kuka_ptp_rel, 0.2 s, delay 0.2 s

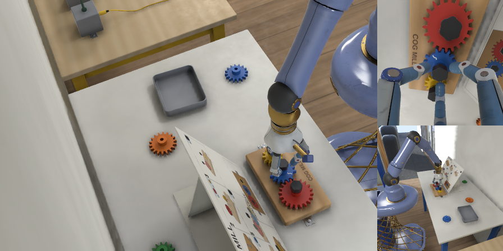R joints -34 35 -1 109 1 35 40, 430 245 76, 1 0 -100, 99 -12 1, 37, tips 0 -27 146, 23 13 146, -23 14 146. Torso joints 537. Base. Camera 671 1060 1300, -2 -63 -78, -98 17 -11

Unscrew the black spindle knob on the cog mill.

PTP_REL {A1 -4.60, A2 0.52, A3 -5.81, A4 0.10, A5 5.91, A6 0.51, A7 18.66}
GRIP(37.5)
